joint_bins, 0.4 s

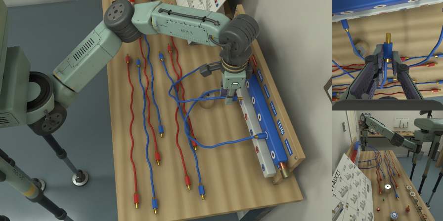R joints -38 113 73 79 -108 -106 -38, 774 -59 190, 8 -2 -100, -17 -99 1, 13. Torso joints 586. Base. Camera 516 -519 935, 8 51 -86, 99 -16 0

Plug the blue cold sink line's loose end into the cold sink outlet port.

119 121 136 115 138 132 127 0 128 128 128 128
